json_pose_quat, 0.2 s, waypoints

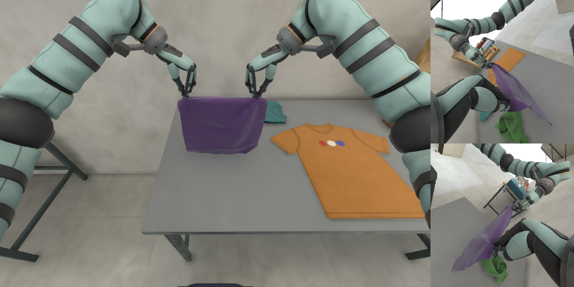R 579 -110 288, 0 0 -100, 5 100 0, 0, tips 12 32 105, 17 43 106, 4 40 105. L 581 81 288, -1 0 -100, -2 100 0, 0, tips 11 -35 105, 18 -43 106, 4 -38 106. Base. Head 0 35. Camera 185 0 506, 69 0 -73, 0 -100 0
{"right": {"position": [0.579, -0.110, 0.288], "rotation": [0.001, -0.026, -1.000, 0.001], "gripper": 0.000, "thumb": [0.012, 0.032, 0.105], "index": [0.017, 0.043, 0.106], "middle": [0.004, 0.040, 0.105]}, "left": {"position": [0.581, 0.081, 0.288], "rotation": [0.003, 0.010, -1.000, -0.001], "gripper": 0.000, "thumb": [0.011, -0.035, 0.105], "index": [0.018, -0.043, 0.106], "middle": [0.004, -0.038, 0.106]}, "base": [0.000, 0.000, 0.000], "head": [0.001, 0.612]}

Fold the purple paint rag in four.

{"right": {"position": [0.579, -0.110, 0.287], "rotation": [0.001, -0.025, -1.000, 0.002], "thumb": [0.014, 0.045, 0.100], "index": [0.017, 0.033, 0.102], "middle": [0.004, 0.036, 0.103]}, "left": {"position": [0.582, 0.081, 0.287], "rotation": [0.003, 0.009, -1.000, -0.001], "thumb": [0.014, -0.049, 0.101], "index": [0.017, -0.032, 0.102], "middle": [0.004, -0.034, 0.103]}, "head": [0.003, 0.612]}
